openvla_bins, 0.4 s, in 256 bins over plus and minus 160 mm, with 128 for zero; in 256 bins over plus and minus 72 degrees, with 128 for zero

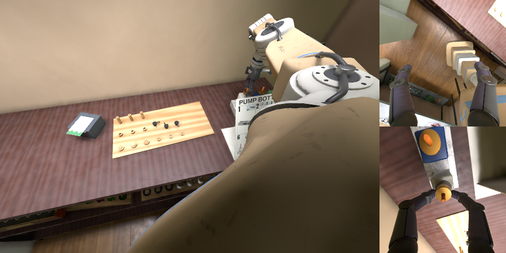R 309 -193 786, 0 60 80, -15 79 -59, 26, tips 0 -20 145, 0 22 146. L -462 174 101, 0 60 80, 67 -60 44, 126, tips 0 75 146, 0 -74 147. Base. Head -48 53. Camera 1466, 0 -60 -80

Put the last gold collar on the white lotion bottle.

129 129 128 128 177 194 22 128 128 128 128 128 128 128 128 128 128 128 128 255 128 128 128 128 128 128 128 128 128 128 128
